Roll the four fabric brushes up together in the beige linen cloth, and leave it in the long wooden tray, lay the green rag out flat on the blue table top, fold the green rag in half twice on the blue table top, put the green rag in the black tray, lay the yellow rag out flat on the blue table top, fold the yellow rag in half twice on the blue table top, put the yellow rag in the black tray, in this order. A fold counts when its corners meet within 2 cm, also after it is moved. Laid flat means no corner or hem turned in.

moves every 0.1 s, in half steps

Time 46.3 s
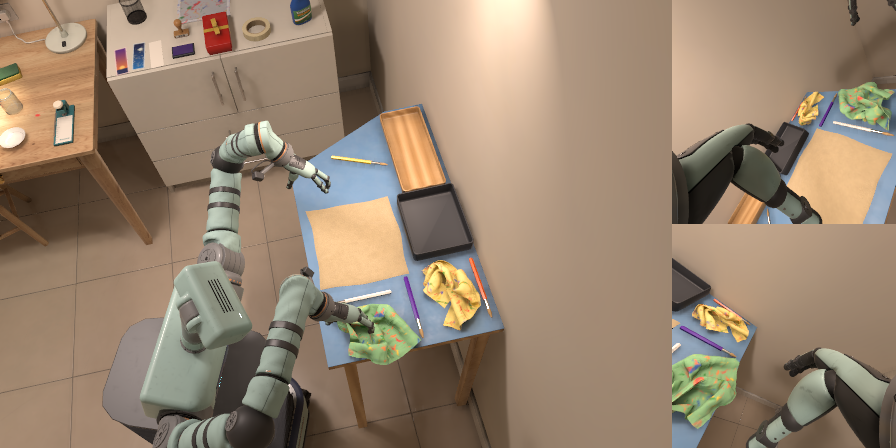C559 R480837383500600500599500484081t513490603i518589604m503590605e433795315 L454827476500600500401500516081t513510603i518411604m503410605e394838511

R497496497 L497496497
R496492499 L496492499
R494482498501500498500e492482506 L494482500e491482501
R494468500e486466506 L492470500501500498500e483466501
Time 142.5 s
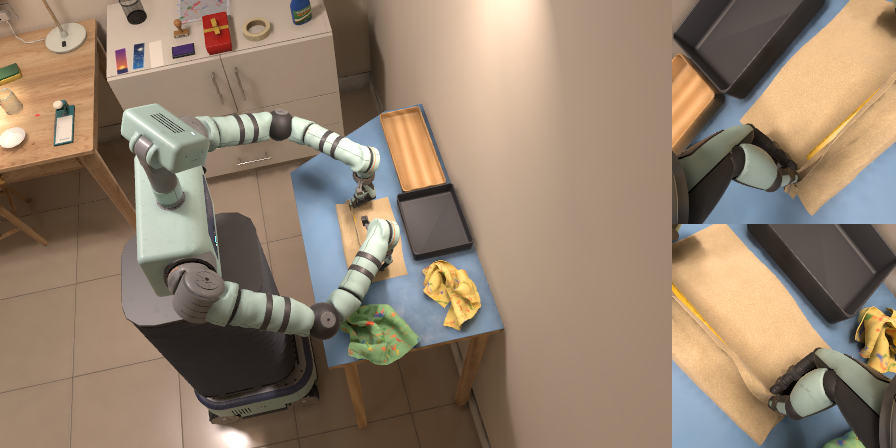C559 R491897451434575488573567514000t512531604i518542605m503543605e461847390 L481897507434575488427433486000t512467605i517457605m503459604e428846547

Rt501491500i499517500m500513500 Lt501512500i501485500m501483501
Ri499509499
Ri500503500 Lt500505500i500495500m500494500
Rt500499500
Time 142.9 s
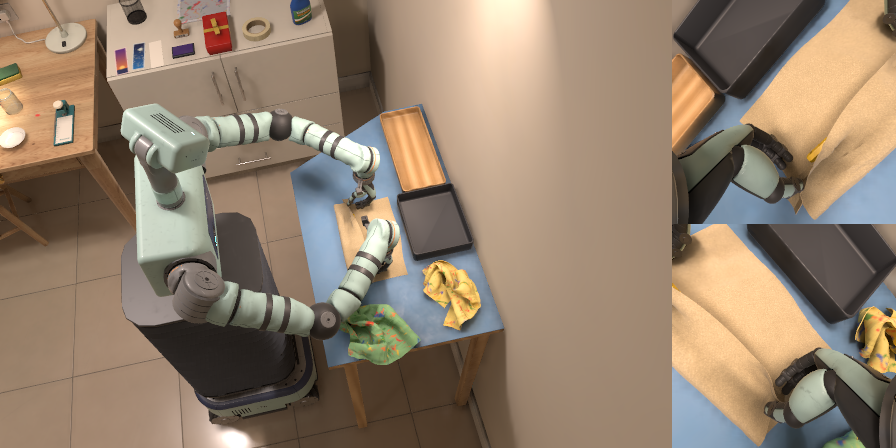C559 R491897451434575488573567514022t513522604i518557605m503556605e461847390 L481897507434575488427433486022t513478605i518443605m503443605e428846547

Ri500499500 Li500501500
hold
hold
R508490500t500499500i500501500m500502500 L510490503t500502500i500499500m500499500
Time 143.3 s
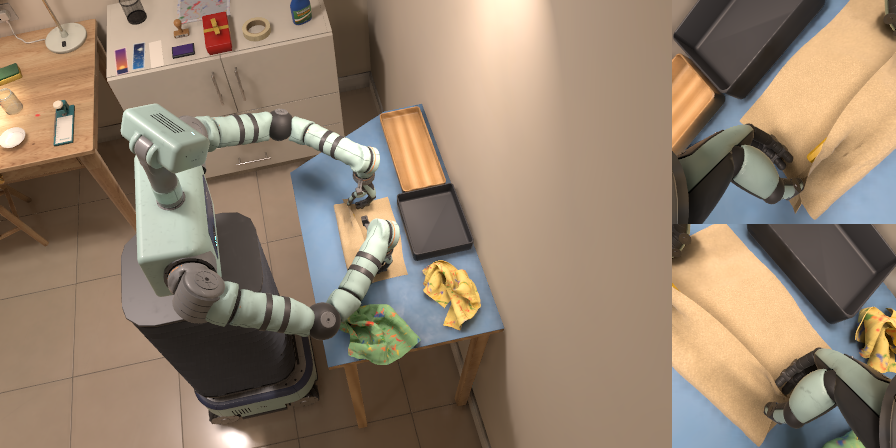C559 R491897451434575488573567514021t513522604i518556605m503556605e461847390 L482897507434575488427433486021t513478604i518444605m503443605e428846547

R520482502501500498500t500493500i500507500m500507500 L519482506501500498500t500507500i500493500m500493500
R521476500502500494500t500488500i500513500m500512500 L519478506502500494500t500513500i500487500m500488500
R515474500502500492500t500486500i500514500m500514500 L515476505502500492500t500514500i500486500m500486500
R506474500503500490500i500510500 L506474502501500490500
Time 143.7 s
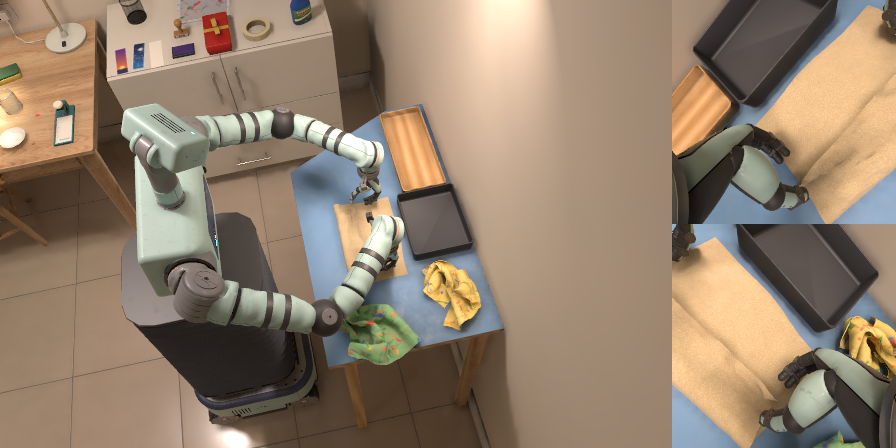C559 R495893452438577489576563515046t513511604i518569605m503569605e463845391 L486893508438577489424437486046t513490604i518431605m503431605e430843547

R500476500504502489500 L499474497502498488500
R496476501504502487500 L495476496500498485500
R492476504505502485500 L495476496499498483500
R492478504505502483500 L495478496499498483500
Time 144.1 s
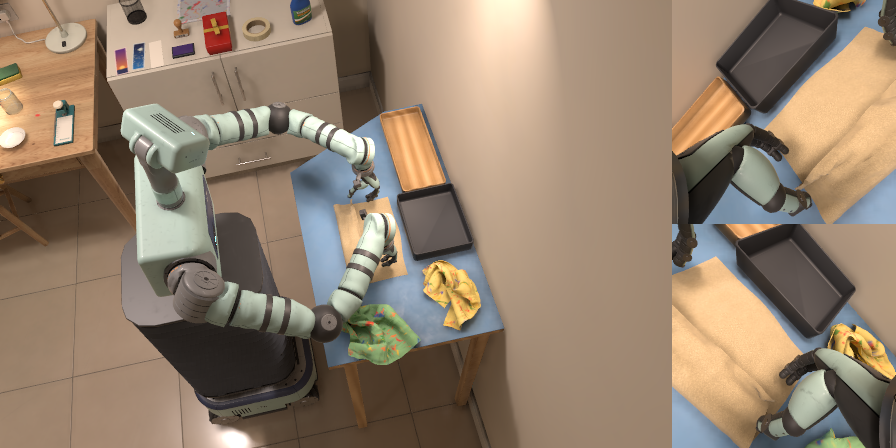C559 R495889453445583492582555515052t513507604i518572605m503572605e463844387 L486889508446583488418445484052t513493604i518428605m503428605e428843551

R492480506508502482500 L494480494500498481500
R490484505508502482500e490514484 L494482492500498481500
R490486505507502483500 L494486492500498481500
R492488506507502485500 L494490494498498485500
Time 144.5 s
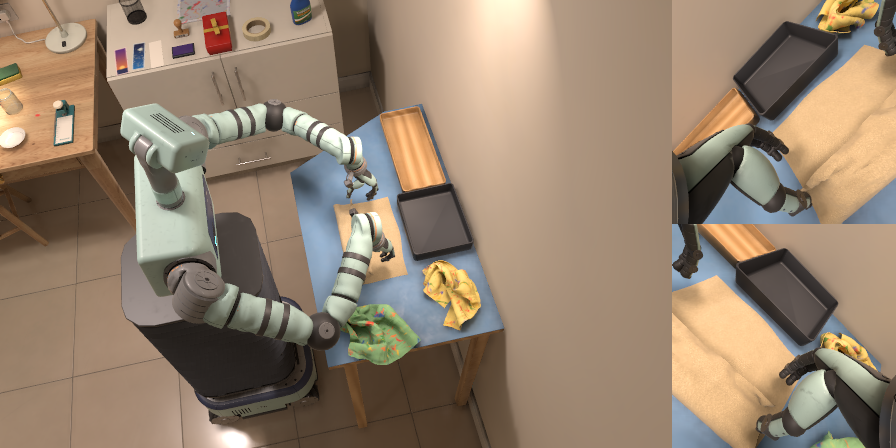C559 R494886454459591499590541517053t513507604i518572605m503572605e461846383 L485886506461591487410459483052t513493604i518428605m503428605e424844555

R492492504505502489500 L494492494497498489500
R495494503 L495494496500500494500
R497496501501500498500 L497496497501500498500
hold
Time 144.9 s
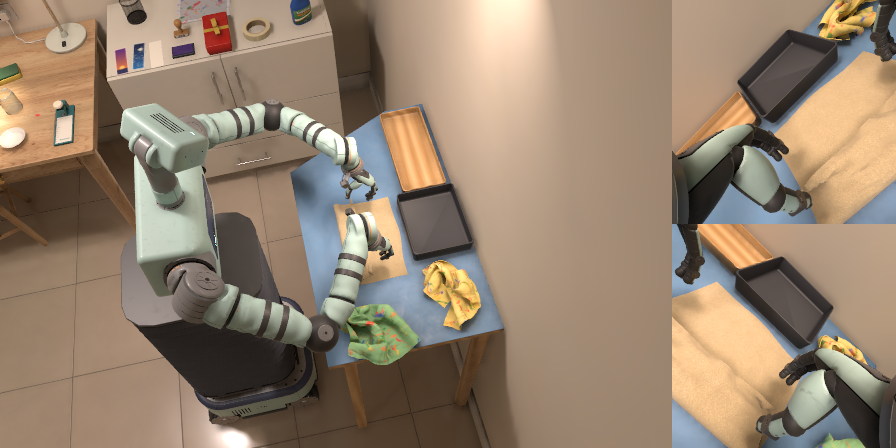C559 R493885455462593501591537517053t513507604i518572605m503572605e461847382 L485885506464592487409462483052t513493604i518428605m503428605e423844556

L498498499
R496498499t500498500i500502500m500502500 L496498499501500498500t500502500i500498500m500498500
R487498507506502494500t500495500i500505500m500505500 L490498491499500491500t500506500i500494500m500494500
R477498514510504487500t500495500i500505500 L481498479495498484500t500506500e480526502
R467502519512504481500 L475502471495498477500
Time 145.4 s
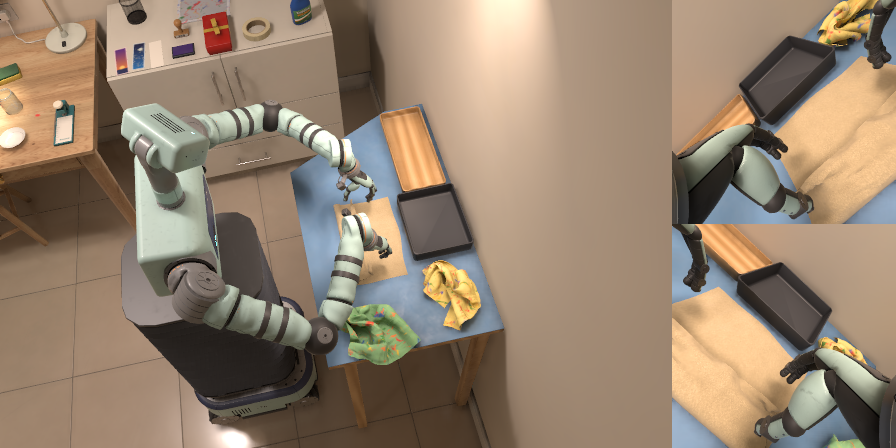C559 R491885457467594505593532517060t513503604i518576605m503576605e459849381 L484885503470594485407468483061t513497604i518424605m503424605e420847557

R461508524515504478500 L471508466494498473500
R462514522515504478500 L470512470494498473500
R465518518513504479500 L473518473493500475500
R471520514510502480500 L477522478496500478500
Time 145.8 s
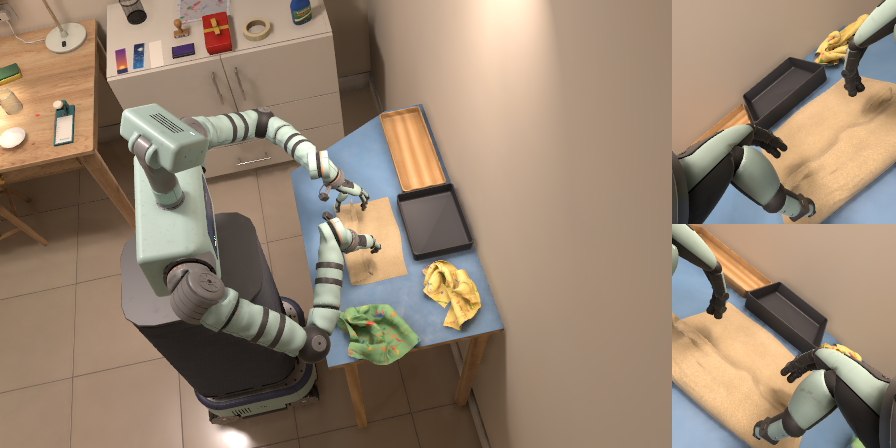C559 R485888461482597515597516517062t513502604i518577605m503577605e454856378 L479888497488597481403485483064t513499604i518422605m503422605e412856558

R476526509510502482500 L480526483498500480500
R480534504507500483500 L482534490499502483500
R484540499503500484500 L485540495500502485500
R490538499501500490500 L489538496501500490500
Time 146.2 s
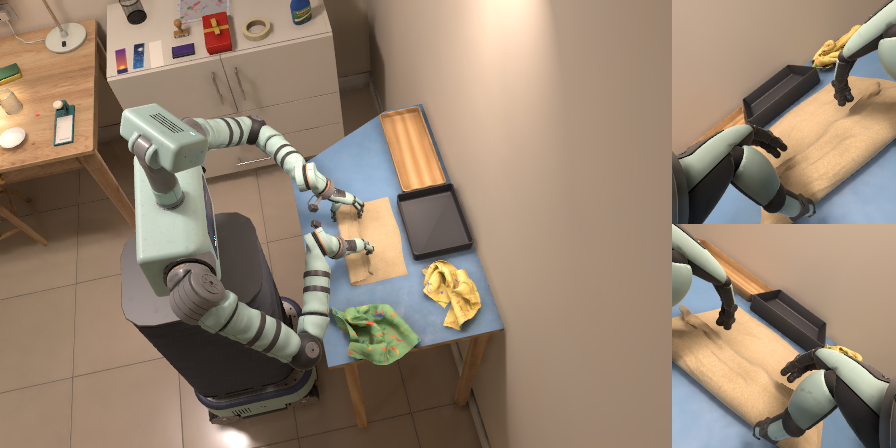C559 R480896463497598521599500516063t513502604i518577605m503577605e448863377 L475897494503598480401500484064t513499604i518422605m503422605e404862558

R494530498502500494500 L494530498502500494500
R499516497 L498516499
R499504497
hold
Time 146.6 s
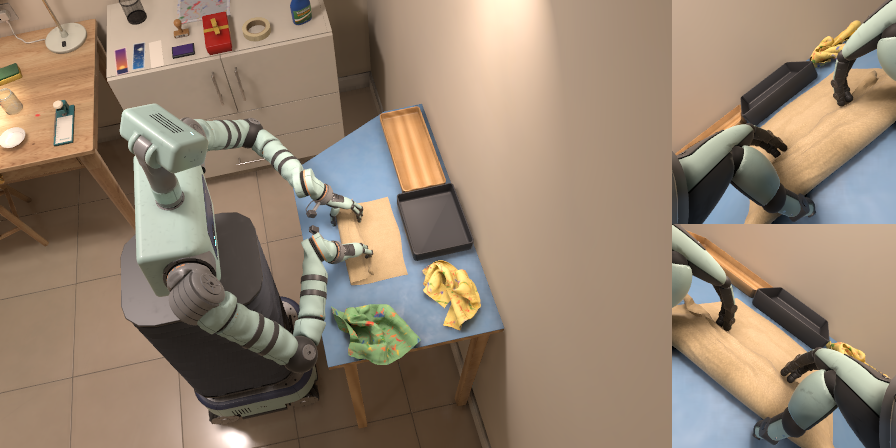C559 R480901463499598522599497516063t513502604i518577605m503577605e446865376 L475901494506598480401502484064t513499604i518422605m503422605e402865557

R498498499m500501500
Rt500504500i500498500m500497500 Lt500496500i500503500m500503500
Rt500510500i500492500m500491500 Lt500491500i500508500m500509500
Rt500513500i500488500m500488500 Lt500487500i500512500m500512500
Rt500512500i500488500m500488500 Lt500488500i500512500m500512500
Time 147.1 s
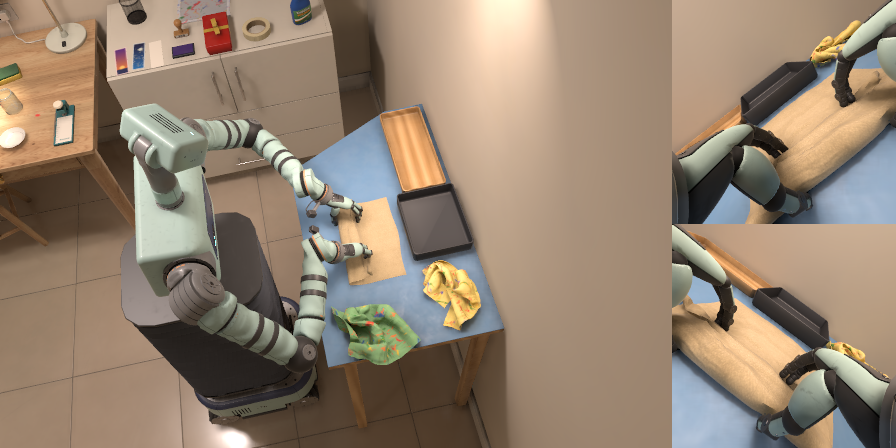C559 R480901463499598522599497516049t513509604i518570605m503571605e446865376 L475901494506598480401502484051t513492604i518429605m503428605e402865557

Rt500511500i500488500m500488500 Lt500489500i500512500m500512500
Rt500499500i500488500m500488500 Lt500501500i500506500m500501500
Ri500488500m500488500 Lt500495500m500501500
Rt500502500i500498500m500499500 Lt501491499i500505499m500503500
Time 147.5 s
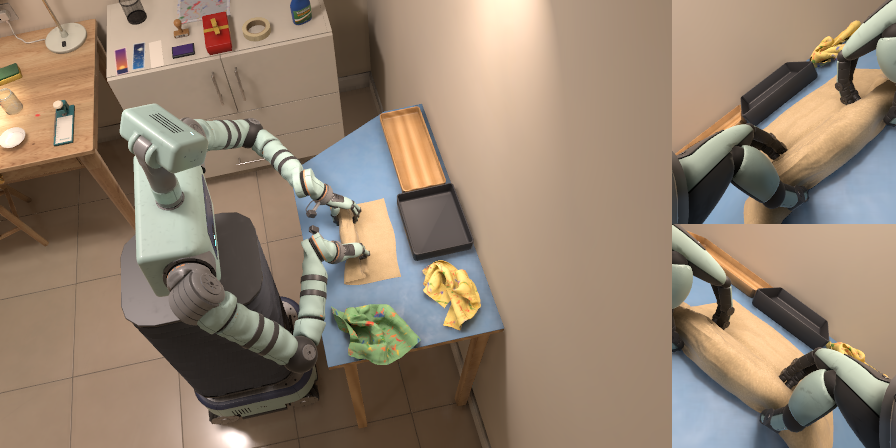C559 R480901463499598522599497516033t513512605i518557606m504558605e446865376 L475901494506598480401502484039t513488605i518437606m503435605e402865557

Rt500511499i500497499m500501500 Lt501485497i499508498m500506499
Rt501518498i500495498m500500499
Rt501515497i500493498m500498499 Lt500491498i500506499m500506499
Rt501511497i500493498m500496499
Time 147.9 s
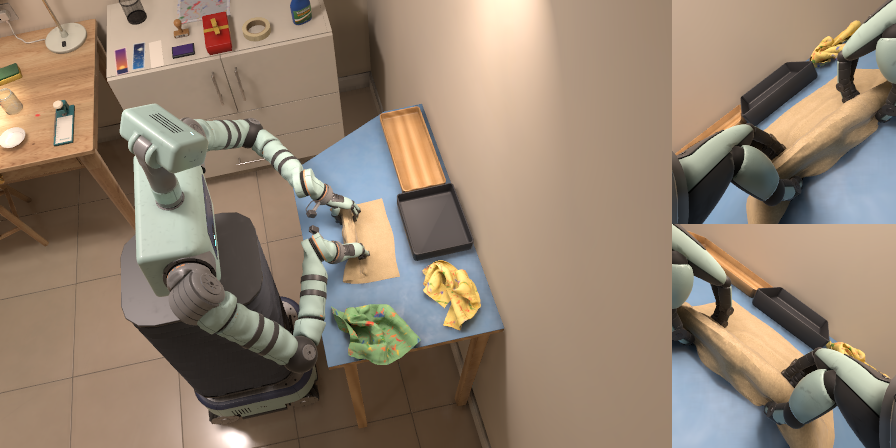C559 R480901463499598522599497516020t513524604i518554605m504557604e446865376 L475901494506598480401502484022t513476603i517443604m503440604e402865557

Rt500503499i500496499m500498500 Lt500497500i500504500m500503500
Lt500499500i500502500
Lt500498500
Rt500503500 Li500502500
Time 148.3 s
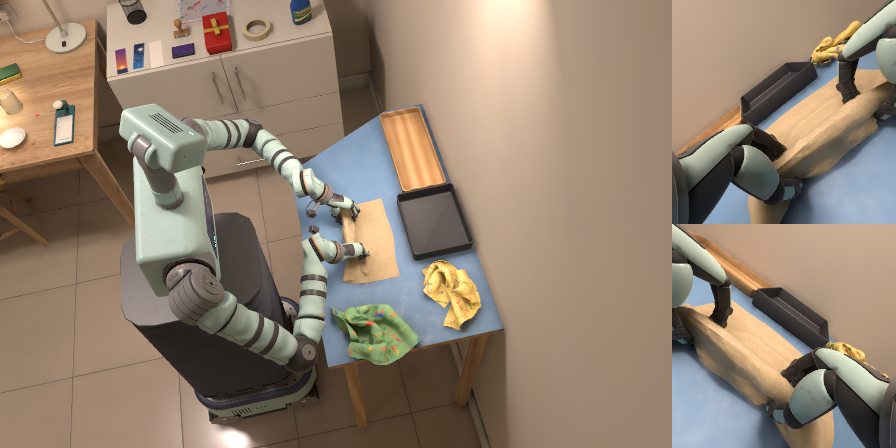C559 R480901463499598522599497516018t513524603i518554605m504556604e446865376 L475901494506598480401502484022t513477603i518444605m503442605e402864557

hold
Lt500496500i500503500m500503500
Rm500499500 Lt500494499i500504499
Rt500504499m500498500 Lt500493499i500505499m500504500
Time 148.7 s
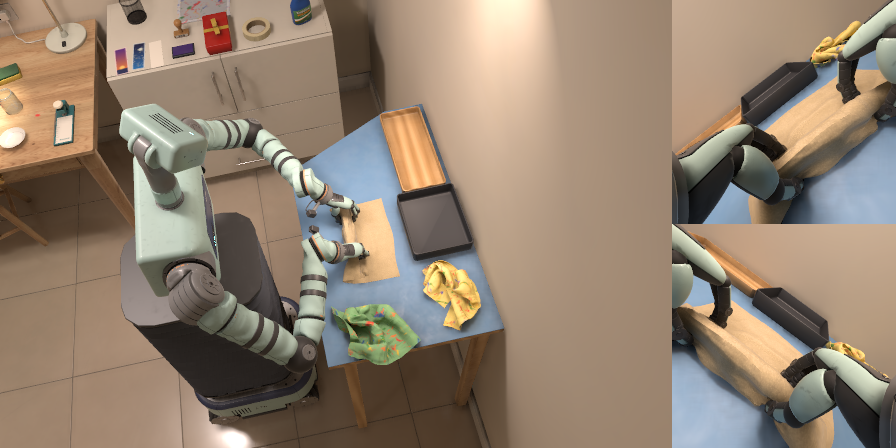C559 R480901463499598522599497516018t513524604i518554605m504556604e446865376 L475901494506598480401502484022t513478604i518444605m503442605e402864557

Lt500494499
Lt500495499i500503499m500503499
hold
Ri500496500
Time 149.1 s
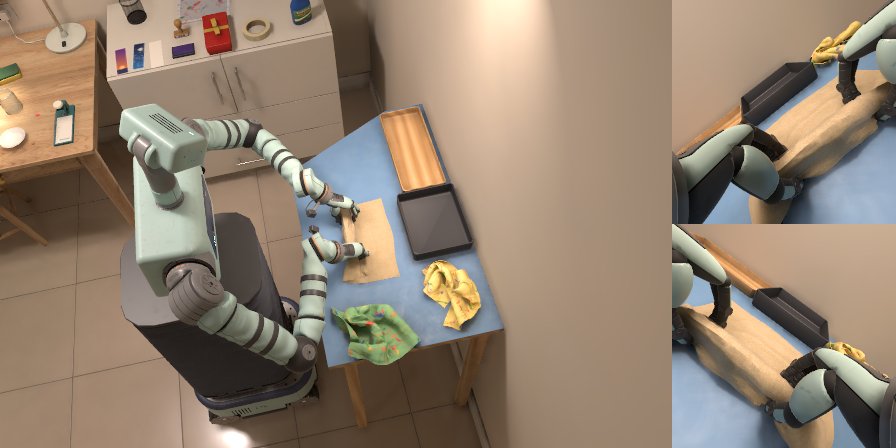C559 R480901463499598522599497516018t513524604i518554605m504555605e446865376 L475901494506598480401502484021t513477604i518445605m503443605e402864557

hold
hold
Rt500505499m500498500
Ri499496499
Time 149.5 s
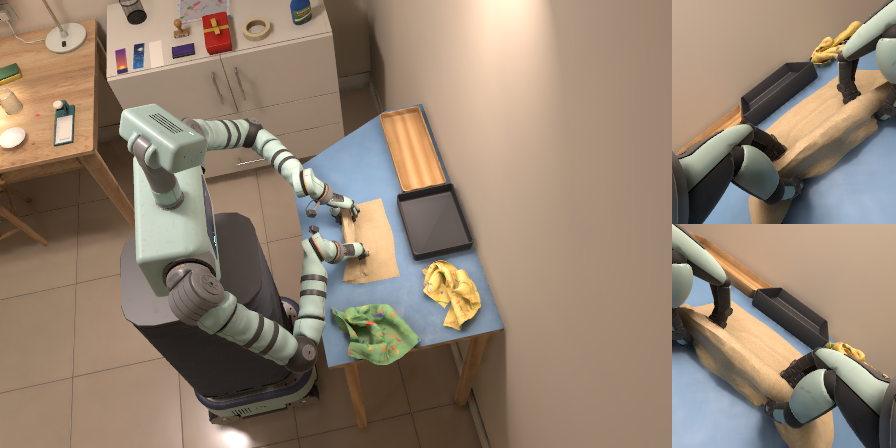C559 R480901463499598522599497516018t513524604i518553605m504555605e446865376 L475901494506598480401502484021t513478604i518445605m503442605e402864557

hold
hold
hold
hold
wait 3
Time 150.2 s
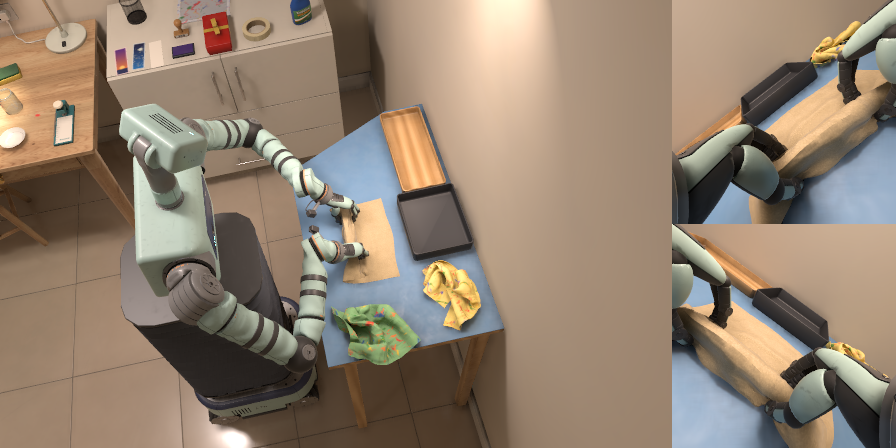C559 R480901463499598522599497516018t513524604i517553605m504555605e446865376 L475901494506598480401502484021t513478604i518445605m503442605e402864557

hold
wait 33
R498500499498500506500 L498500499499498504500
R500500500498500512500 L500500500498498512500
R500498500497500516500i500495499 L501498498497500518500
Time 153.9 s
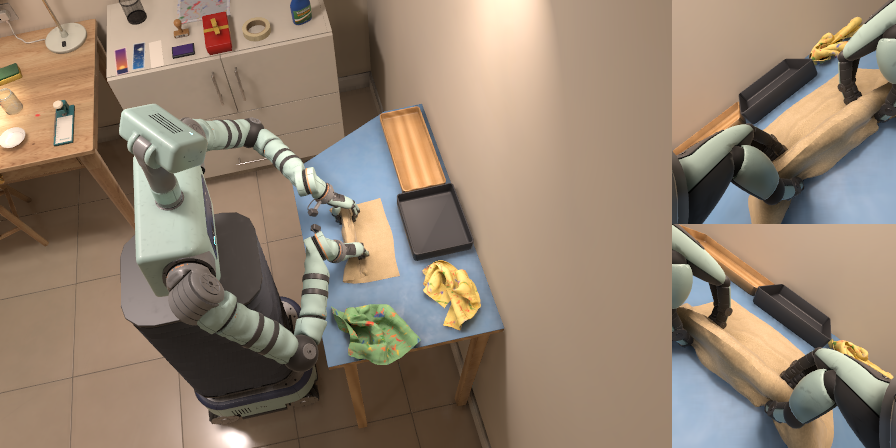C559 R480901463493598521599503516018t513524604i517553605m504555605e447864376 L474901494500598479402496483021t513477604i518445604m503443605e403864557

R500496500496500520500 L501498498496500520500
R500496500497500524500m500498499 L500498500497500522500
R498496499497500524500 L500496500497500524500
R500496500497500524500t500505499 L500496500497500524500
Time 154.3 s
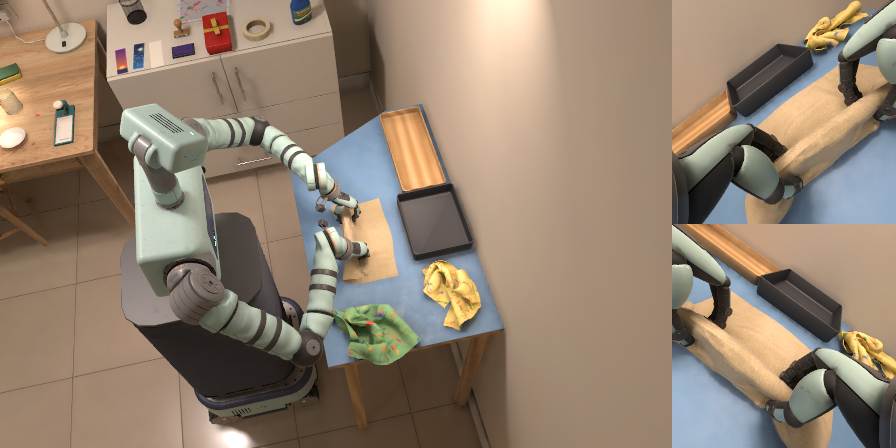C559 R480900463477596518597521516015t513525604i517551605m504553604e449862379 L474900494483596476404479484019t513476604i518446604m503443605e408861556

R500496500495498524500 L500496500497500524500
R498494499495498524500m500499500 L500494500497500524500
R500494500497500522500m500499500 L500494500495500524500
R500494500497500522500t500504499i500497499m500498500 L501494498495500522500t500497500i500502500m500502500
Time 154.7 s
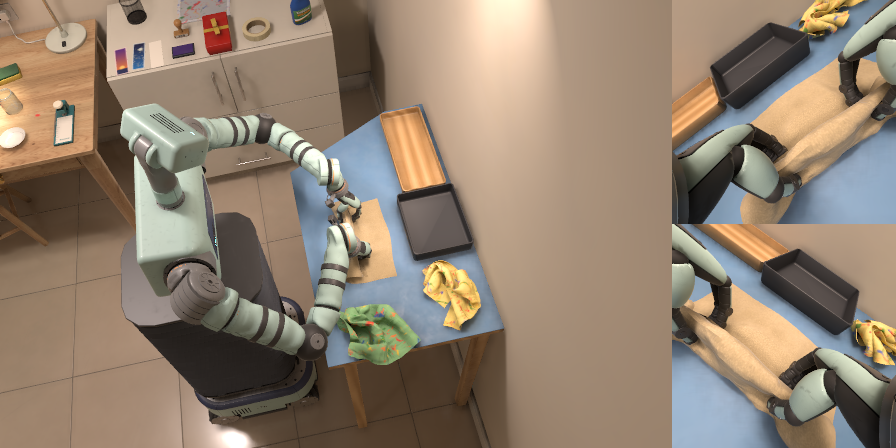C559 R479899463460590515591538515010t513528603i517549605m504552604e452859381 L474900494466590473409461485015t513473603i518447604m503445604e413858555

R501494498497500524500t500504499i500497499 L499494497497500522500t500496499i500503500m500502500
R501494498497500524500t500505499i500496499m500498500 L498494499497500524500t500495499i500504500m500503500
R500494500495500522500t500505499i500496499 L500494500497500524500t500494498i499504499m500503499
R498496499495500524500t500505499i500495499m500498500 L500496500497500524500t500494499i499504499m500503500
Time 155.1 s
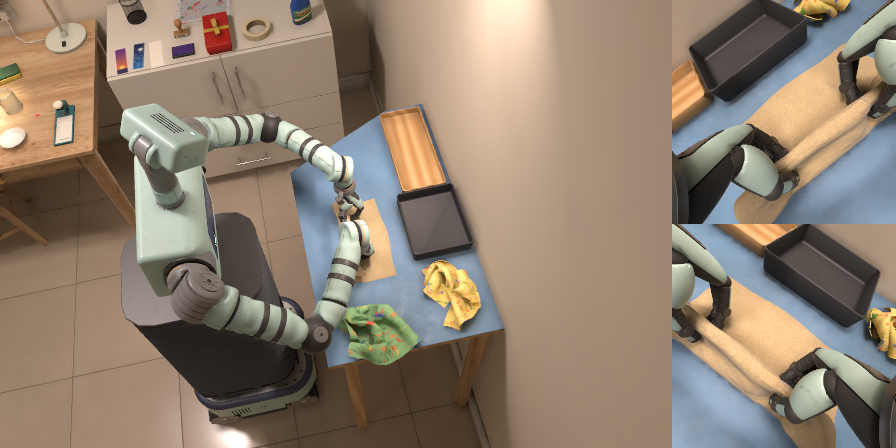C559 R479899463444582512583555514004t514532602i517546604m504550604e455856385 L474899494450582471418445486006t513468602i517451604m503448604e419854553

R498496499497500524500m500498500 L500496500495500522500i500504499m500503499
R500496500497500522500t500501500i500498500 L500496500495500522500
R501496498497500522500t500499501i500499500 L498496499497500524500t500497499i500503499m500503499
R498496499497500522500t500498501 L498494499497500522500i500502500
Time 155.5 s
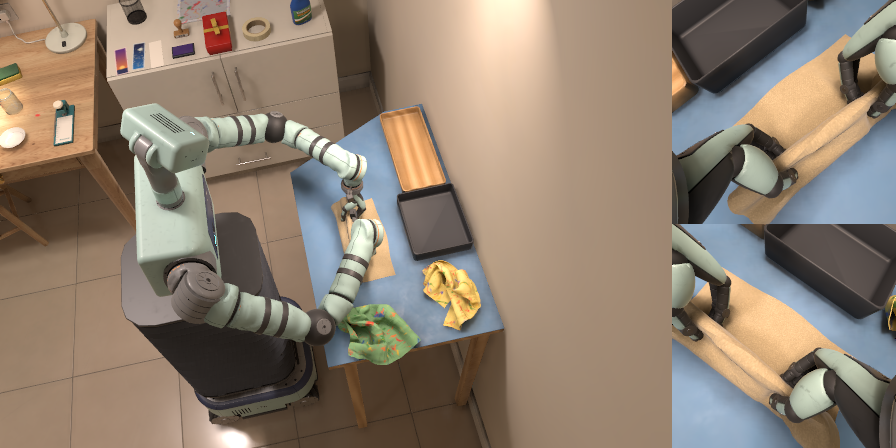C559 R479898463431572510573568513002t513533602i518546604m504549604e458853389 L474898494438572468428432488002t514466602i518454603m503450604e423851550

R498496499497500518500t500498501i500501500 L499496497497500518500t500499500i500501500m500502500
R499496497498500514500t500498501m500500501 L498496499498500514500t500501501i500500501m500500501
R498496499498500512500t500498501 L498496499499500510500t500502501i500499501
R498496499t500498501m500501501 Lt500503501
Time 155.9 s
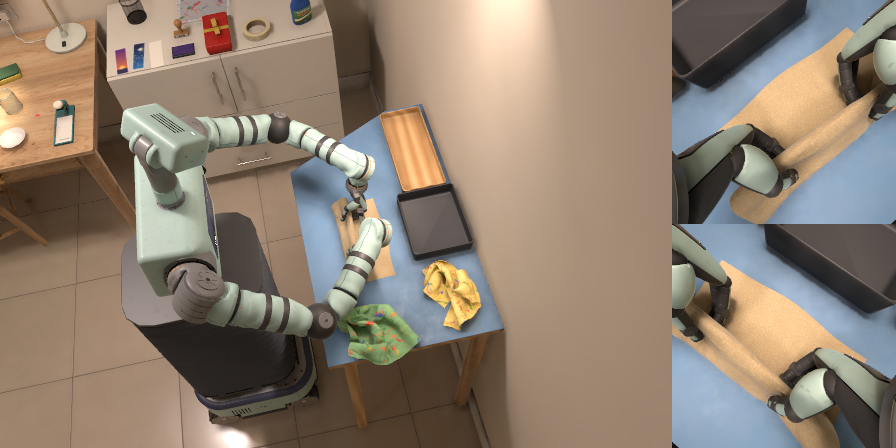C559 R479898463423563509563577511006t513530604i518547604m504549605e459851392 L474898494430563467436424489002t513467603i518453604m503451604e427849547

hold
L498496499500500500500t500503501i500499500
Ri500500501
Lt500503501m500500501
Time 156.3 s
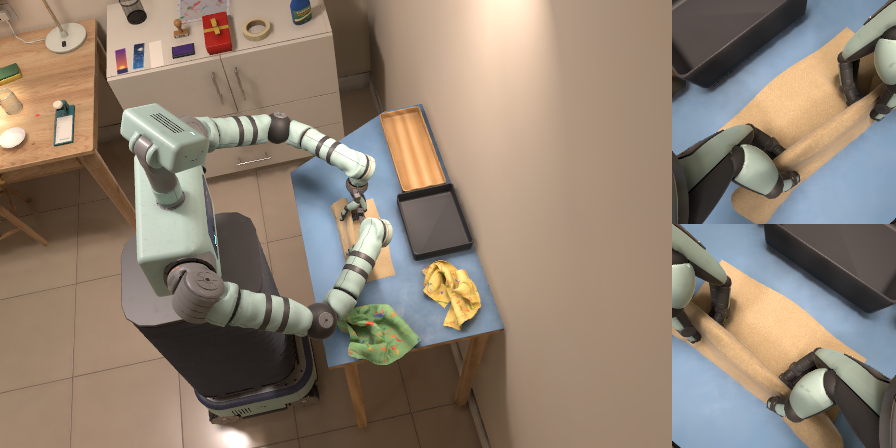C559 R479898463423563509563576511007t513529604i518547605m504549605e459851392 L474898494430563467436424489006t513469603i518452605m503451604e427849547

Rm500499500
Ri500499500
Rt500499500i500501500m500501500 Lt500502500i500498500m500498500
R496496499499500496500t500495500i500506500m500507500 L496496499501500498500t500506501i500494501m500494500
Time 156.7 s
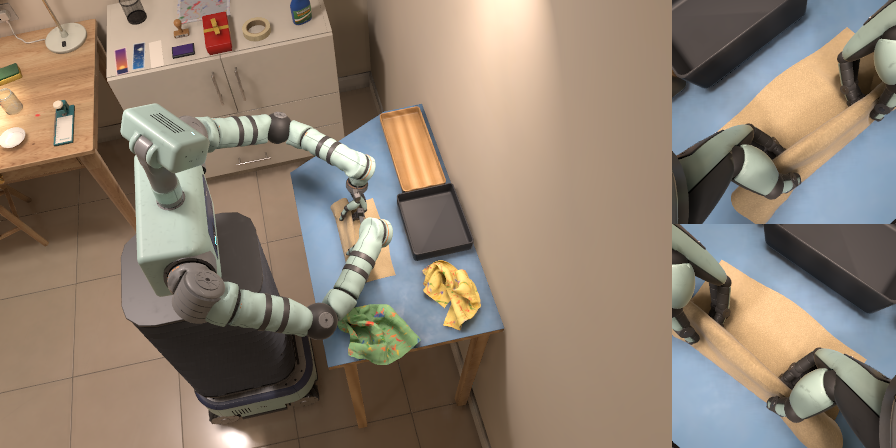C559 R479898463423563509564576511007t513528604i518548606m504548605e459851392 L474898494430563467436424489009t513472604i518451605m503450605e427849547

R496496499500500494500t500491500i500512500m500511500 L496496499502500494500t500509501i500490501m500490500
R496496499502500492500t500490500i500512500m500511501 L498496499502500492500t500509500i500490500m500490500
R498496499502500492500t500493500m500511501 L498496499500500492500i500493500
R498496499502500494500m500510501 L498496499500500494500
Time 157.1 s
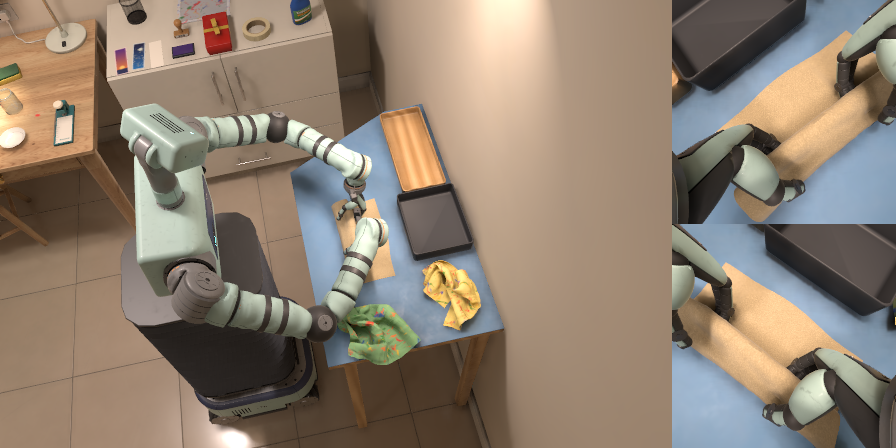C559 R479897463427567510568572512027t513519604i518560606m504557604e459852390 L473897494433567468432427489027t513481604i518440605m503442605e426849548

Rm500509501 L497496501501500496500m500496501
Rm500504501
hold
hold
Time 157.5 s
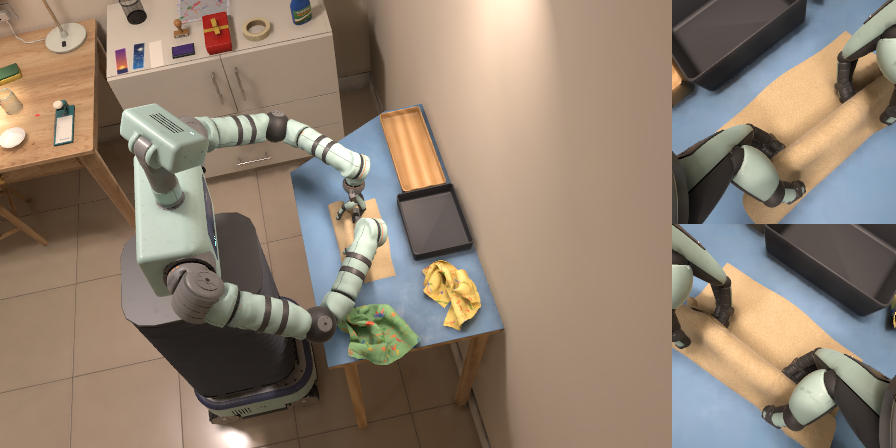C559 R479897463427568510568572512030t513518604i518561606m504561605e459852390 L473897494434568468431428488029t513481604i518439605m503440605e425849549

Rm499503501
R499498496 Lm500497500
R501498490498498499500 L498498506
R502500482 L498498514502502501500
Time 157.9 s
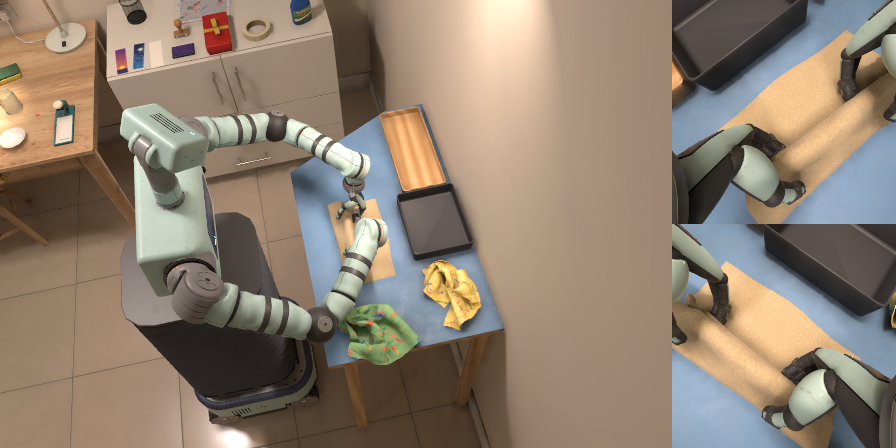C559 R479897462427568509569572512031t513518604i518561606m503561605e459852389 L473897495434568468431428488029t513481604i518439605m504439605e425849549

R503500476496496499500 L496498520504504501500
R505500472 L495500524504504501500
R506500468496496501500 L497500524504504501500m500498501
R506500466496496501500 L496498526504504501500
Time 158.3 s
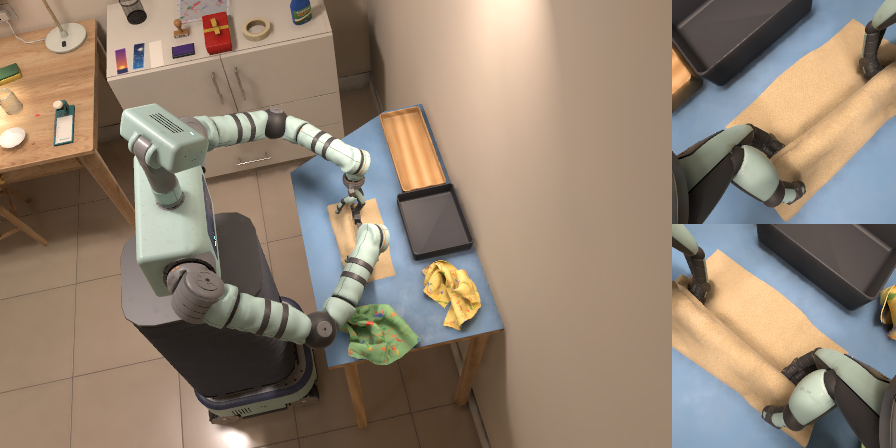C559 R480897457428569505569572512030t513518604i518561606m503560605e459851386 L473897500433569472431428489029t513481604i518439605m504440605e424848551

R508500467496496501500 L495498528504504501500
R508500467496496501500 L495498528504504501500
R506500466496496499500 L496498526504502501500m499497501
R506500466496498499500m499504501 L496498526504502501500
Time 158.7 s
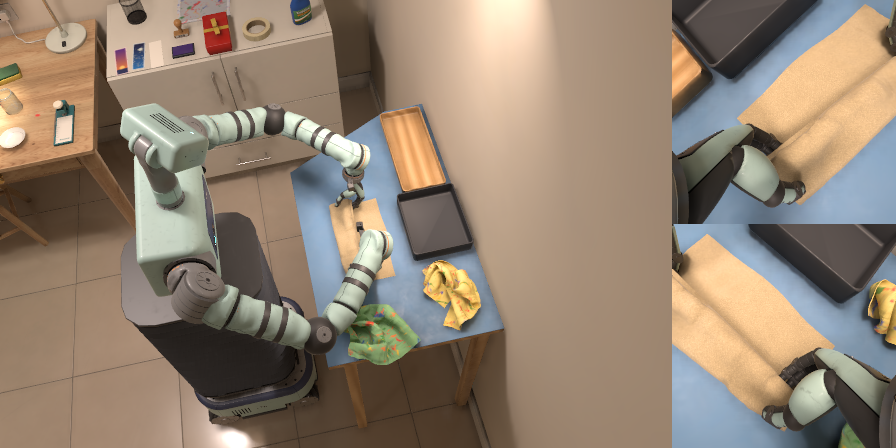C559 R482897449428569501569571512030t513518604i518561606m503560605e459850382 L472897506432569476431428488029t513481604i518439605m504439606e423847554

R506498466496498501500 L496498526504504501500
R508498467496496501500 L496498526
R508500467 L498498527502502501500
R508500469497498501500m500503501 L498498527504502501500m499498500
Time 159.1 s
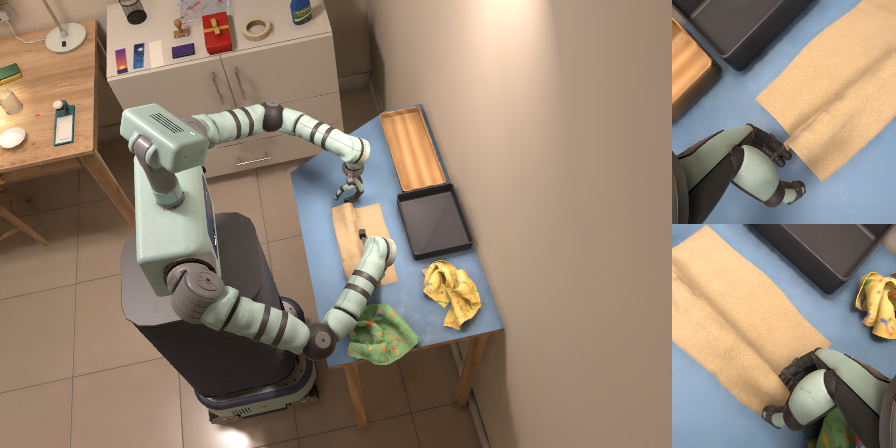C559 R484897442428569498569572512030t513518604i518561606m503561605e459848378 L472897513431569479432428488030t513481604i518439605m503439606e422846556

R508500469496498501500 L497498524504502501500
R506500473496498499500 L496498520502502501500m500499500
R505500478498498499500 L498498514502502501500m500499500e496506501
R503500484 L499498510
